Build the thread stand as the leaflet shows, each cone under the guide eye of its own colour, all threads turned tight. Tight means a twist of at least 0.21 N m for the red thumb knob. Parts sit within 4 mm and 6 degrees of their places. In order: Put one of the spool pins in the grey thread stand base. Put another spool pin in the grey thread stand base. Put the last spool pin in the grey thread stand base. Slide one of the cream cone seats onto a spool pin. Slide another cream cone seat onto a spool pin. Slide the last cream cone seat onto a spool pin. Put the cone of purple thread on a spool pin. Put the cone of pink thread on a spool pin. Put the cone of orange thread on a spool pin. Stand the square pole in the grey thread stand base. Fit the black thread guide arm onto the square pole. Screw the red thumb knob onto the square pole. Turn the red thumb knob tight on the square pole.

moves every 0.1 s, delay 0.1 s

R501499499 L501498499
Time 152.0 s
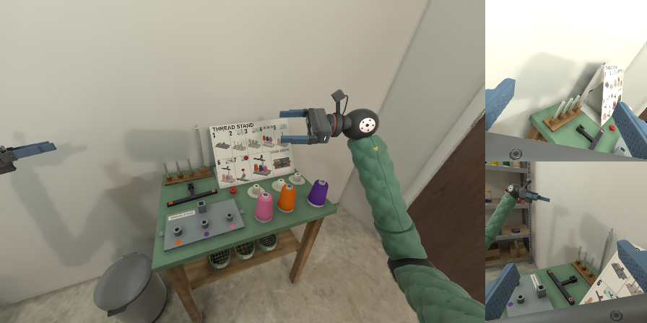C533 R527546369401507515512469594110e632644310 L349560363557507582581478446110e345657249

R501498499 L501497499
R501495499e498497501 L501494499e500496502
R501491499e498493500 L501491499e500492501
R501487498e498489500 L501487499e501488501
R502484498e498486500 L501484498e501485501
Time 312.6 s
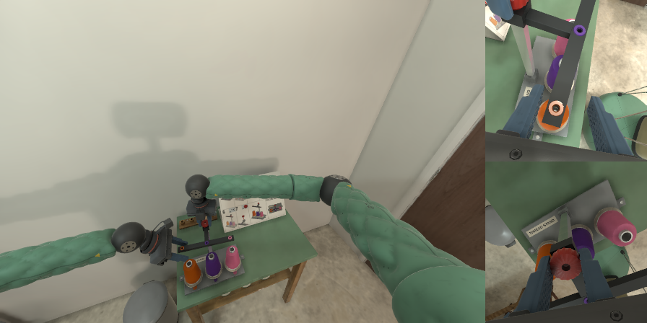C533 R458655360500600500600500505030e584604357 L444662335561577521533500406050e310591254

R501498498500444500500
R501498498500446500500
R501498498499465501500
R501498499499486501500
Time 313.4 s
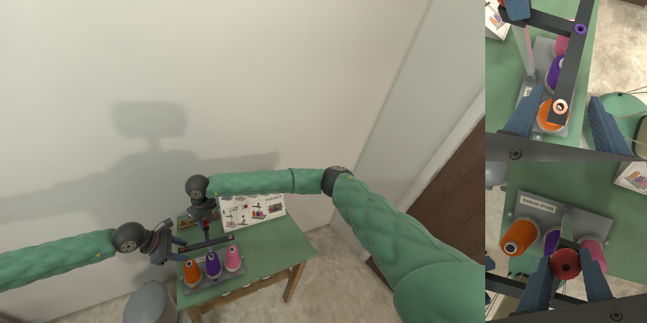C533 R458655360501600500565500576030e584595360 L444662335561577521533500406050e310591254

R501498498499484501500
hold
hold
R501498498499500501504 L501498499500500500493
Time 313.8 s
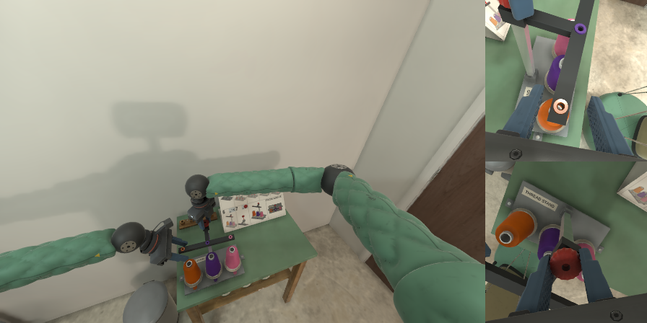C533 R458655360501600500549500587030e584594360 L444662335561577521533500406050e310591254

hold
R500498499
L502499499500500500495
hold
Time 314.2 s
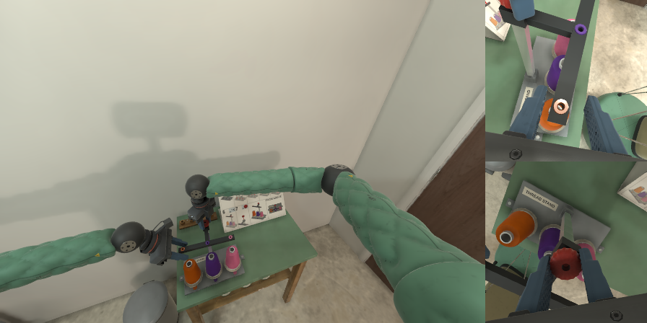C533 R458655360500600500549500587030e584594360 L444662335561577521533500406043e310591254

hold
L501499498501500500493
hold
R501498499
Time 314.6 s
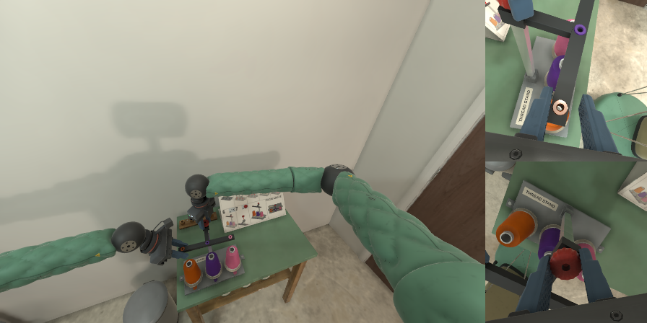C533 R458655360501600500549500587030e584594360 L444662335561576521533500406031e310591254

hold
R501498499500500500500 L501499499500500500493
hold
hold
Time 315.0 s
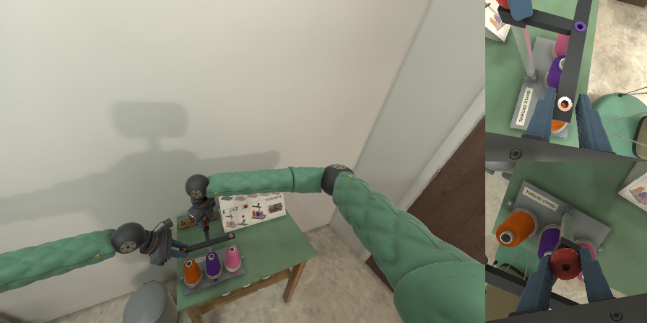C533 R458655360500600500549500587030e584594360 L444662335561576522533500406024e310591253

hold
R501498499 L501498499500500501495
R501498500
L502498499500500500500
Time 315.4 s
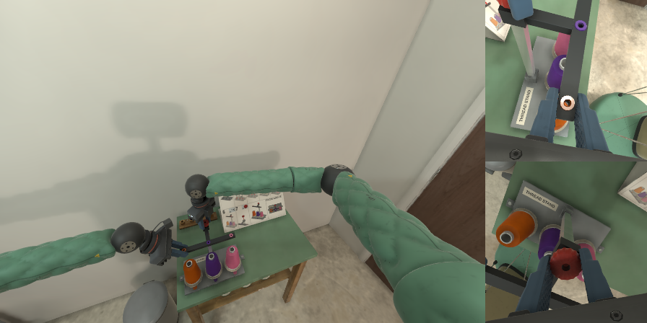C533 R458655360501600500549500587030e584594360 L444662335560577522533500406019e310591253

L502499499
hold
hold
L501499499500500500497
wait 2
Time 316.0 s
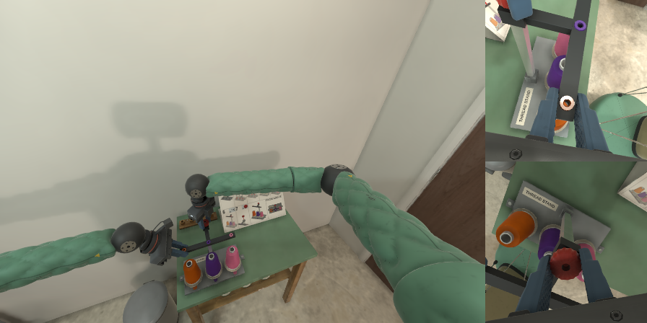C533 R458655360501600499549500587030e584594360 L444662335561576521533500406019e310591254

hold
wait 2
R501498499501521500500e497505499
R501498499501542500500
R501498499501552500500
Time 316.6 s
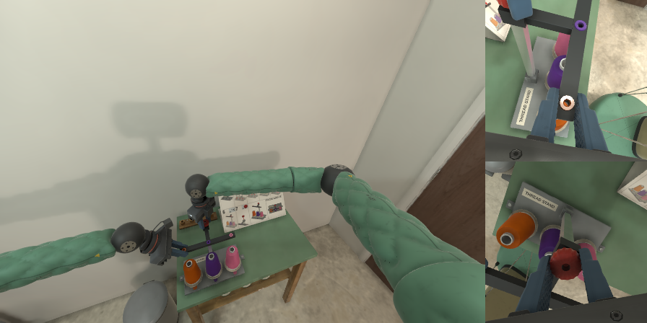C533 R458655360501600499558500581030e584595360 L444662335561576522533500406018e310591254

R501498499501554500500
R501498499501555500500
R501498500501554500500
R501498500501553500500 L502499498
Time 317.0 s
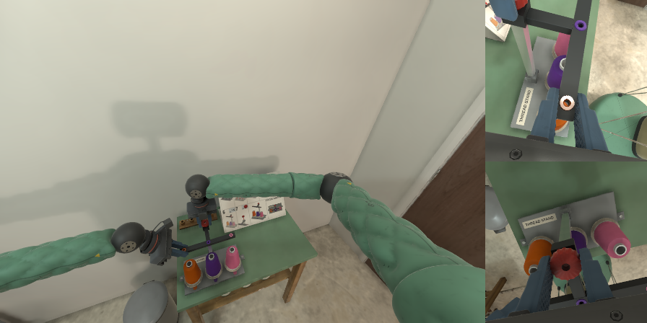C533 R458656360500600500598500519030e584602358 L444662335561576522533500406018e310591254

R501498499500554500500e495518495
R501499498500555500504
R501499498500550499500
R501499499500534499500
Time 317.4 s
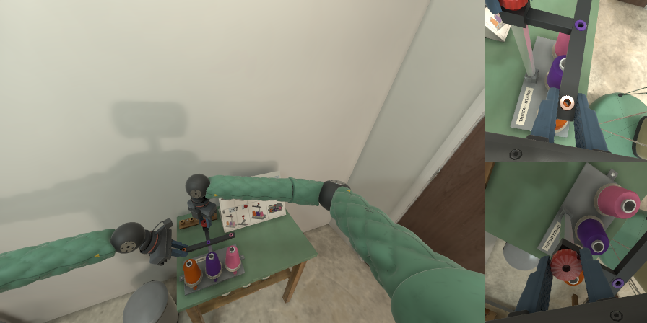C533 R458655360500600500585500447031e584609355 L444662335561576522533500406018e310591253

hold
hold
hold
hold
hold
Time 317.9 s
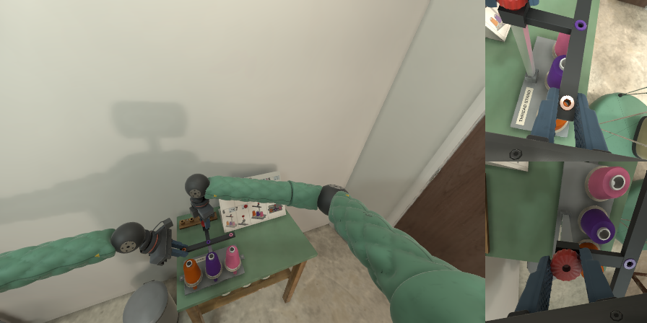C533 R458655361501600500565499424031e583612354 L444662335561576522533500406018e310591254

L502498499500501500526
hold
hold
R501499498 L501499499500500500500
hold
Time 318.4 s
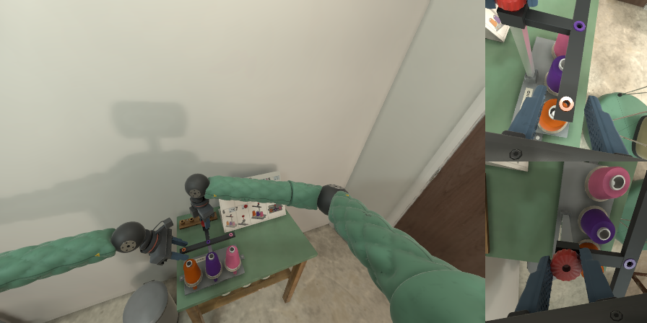C533 R458655361501600500565499424031e583612354 L444661335561576521533500406044e310591254

hold
L498495497
L493489496
R501499499500504500500 L486482494500500500507
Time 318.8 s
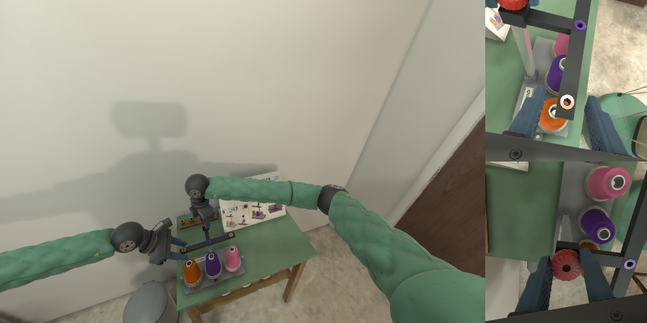C533 R458655360501600500565499424031e583612354 L443661335561576521533500406044e309590253

R501499499500509500500 L479478491
R501499499500513500500 L471476488500500500513
R501499499500515500500 L465478486
R501499498500512500500 L466482487500500500503
